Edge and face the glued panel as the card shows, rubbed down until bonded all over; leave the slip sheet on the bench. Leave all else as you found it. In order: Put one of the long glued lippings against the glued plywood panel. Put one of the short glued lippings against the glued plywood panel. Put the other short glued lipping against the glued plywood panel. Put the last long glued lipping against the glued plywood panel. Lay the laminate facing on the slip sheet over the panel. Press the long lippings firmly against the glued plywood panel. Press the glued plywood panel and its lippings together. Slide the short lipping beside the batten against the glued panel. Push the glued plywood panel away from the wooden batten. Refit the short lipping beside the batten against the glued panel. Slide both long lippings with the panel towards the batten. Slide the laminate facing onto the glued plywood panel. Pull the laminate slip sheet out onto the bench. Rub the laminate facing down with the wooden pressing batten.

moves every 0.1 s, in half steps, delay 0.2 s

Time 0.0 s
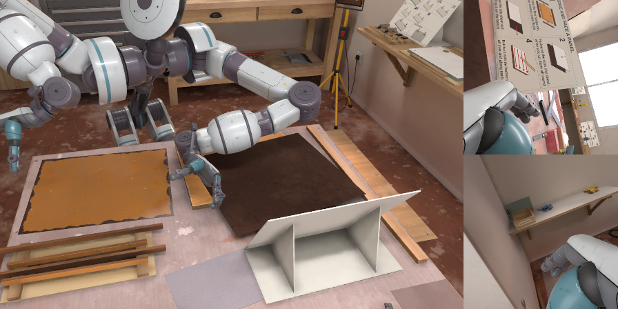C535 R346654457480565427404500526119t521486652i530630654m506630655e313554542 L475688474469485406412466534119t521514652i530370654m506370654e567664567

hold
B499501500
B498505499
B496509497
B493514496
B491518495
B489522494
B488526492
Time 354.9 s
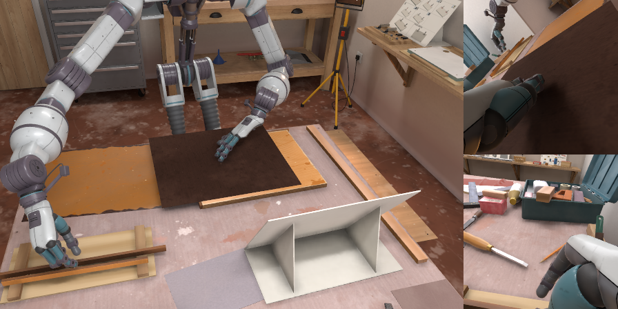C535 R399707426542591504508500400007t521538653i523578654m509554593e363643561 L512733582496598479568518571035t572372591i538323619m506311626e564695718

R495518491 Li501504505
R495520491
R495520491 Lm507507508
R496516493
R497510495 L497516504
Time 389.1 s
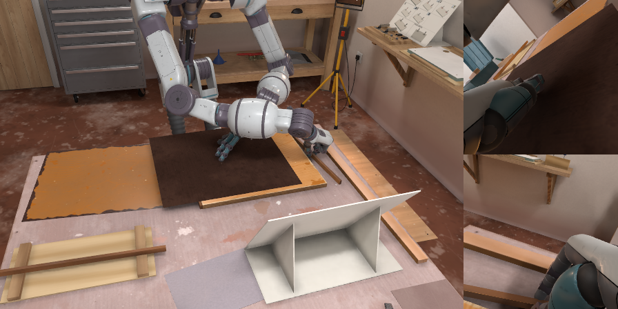C535 R585722575492595531597500524000t522544653i525570655m509555579e457673581 L512733582494597475567522570032t572372591i538326623m507314630e564695720

Rt500499500i499501500 Li500498498m499501501
Rt500498500i500502500 Lm499501501
Rt500495499i499504499 Lm500500501
Lm500501501
Ri500502500 Lm500501501
Rt500497501 Lm500501501
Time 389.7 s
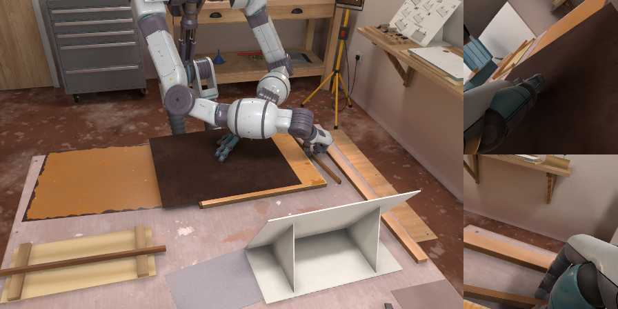C535 R585722575492595531597500524002t521541653i524573655m509555579e457673581 L512734582495597476568521571034t572372591i537323620m506312628e564695720

R500500500499500507500 Lm500500501
R502498499496500518500t500497502 L500504500504500495500m500500501
R507496501494500531500t501496502e547450477 L501506502508500494500i501500500m500501500
R511496503490500541500e570418465 L503510501510500493500m501501500
R514494504488500550500e589400471 L503512501510500493500m501502502
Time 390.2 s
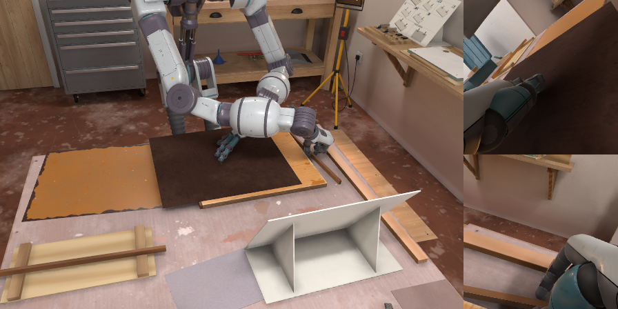C535 R585722575484594530597509524005t521540653i524575655m509555579e463667579 L512734582496597477568519571036t572372591i537322619m506310625e564695719

R514494501489502551500t500501499i500501500m500499503e604396490 L502514504510500493500m501501501
R512496501490502546500t499502499i499501500m500500505e603408511 L501514502510500493500m500503503
R508494498490500537500t499502499m500497507e593422525 L501514502i501503503m501502501
R500496496493500524500m500500508e558450519 Lm501504503
R492498493495500512500 Lm501503501
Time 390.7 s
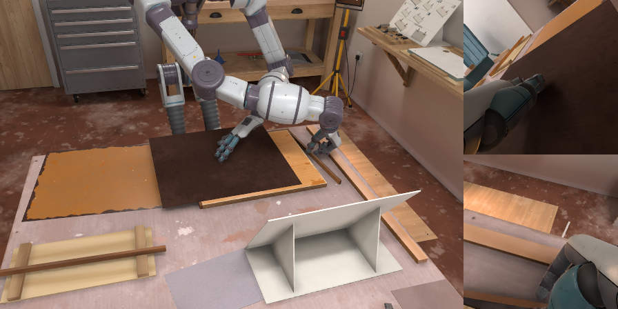C535 R586721576445581521583552520006t522539653i524576655m509555582e489642578 L512734582498598479568517571037t572372591i538321617m506309624e564695718

R484500491m500501505e490494485 Li501504504m501505503
R484500491e481492476 Li501504505m501504502
R484498491m500500503e480494479 Li501504505m501504502
R486502494 Li501504505
R488500495 Li501505506m501505504
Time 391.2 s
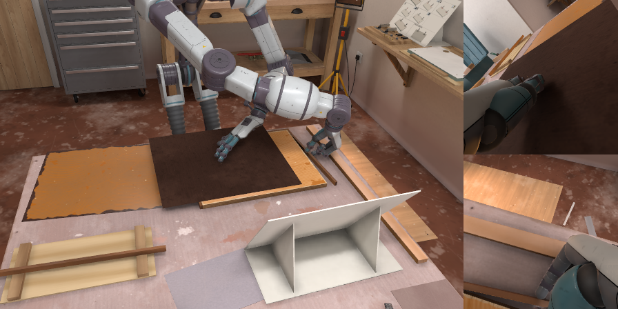C535 R583720574438576519578559518005t521539653i524576655m509554591e488639575 L512734582498598479568517571037t572372591i538320616m506308621e564695718

R491502496 Li501506507m501505506
hold
R499500498 Li501507508m501505507
Li501507508m501505507
Li501507509m501505508
